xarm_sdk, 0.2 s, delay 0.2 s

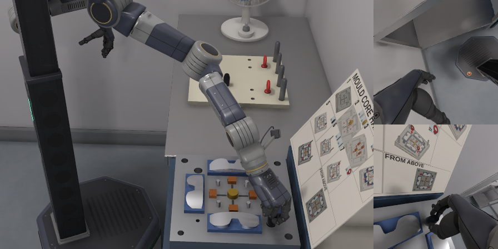R 319 -781 88, 0 0 -100, 35 -94 0, 16, tips 15 30 124, 25 61 126, 7 61 125, -10 43 56, -22 42 51. L 116 257 63, -67 14 -73, -75 -9 66, 96, tips 15 12 123, 21 -106 124, 4 -106 125, -13 -107 122, -28 -104 102. Base. Camera -243 -1524 1087, 31 72 -62, 92 -39 1
right.set_servo_cartesian([319.2, -781.2, 87.8, -179.8, 0.0, 20.3])
right.set_gripper_position(138)
right.move_thumb(15.3, 30.3, 124.5)
right.move_index(25.0, 60.9, 125.6)
right.move_middle(6.6, 61.0, 125.5)
right.move_ring(-10.4, 42.7, 56.1)
right.move_little(-22.0, 42.0, 50.9)
left.set_servo_cartesian([116.3, 256.5, 63.2, 138.0, 9.4, -91.4])
left.set_gripper_position(850)
left.move_thumb(15.1, 12.0, 123.1)
left.move_index(21.1, -105.7, 124.2)
left.move_middle(4.0, -106.2, 125.3)
left.move_ring(-12.5, -106.9, 121.5)
left.move_little(-28.1, -104.4, 102.2)
base.move(0.0, 0.0, 0.0)

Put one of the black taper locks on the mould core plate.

right.set_servo_cartesian([320.1, -781.4, 82.6, -179.9, 0.0, 20.3])
right.set_gripper_position(6)
right.move_thumb(17.9, 48.3, 119.2)
right.move_index(21.9, 47.2, 120.7)
right.move_middle(6.4, 55.7, 123.6)
right.move_ring(-10.7, 43.0, 56.1)
right.move_little(-21.6, 42.0, 50.7)
left.set_servo_cartesian([116.3, 256.6, 63.2, 138.0, 9.4, -91.4])
base.move(0.1, 0.0, 0.0)
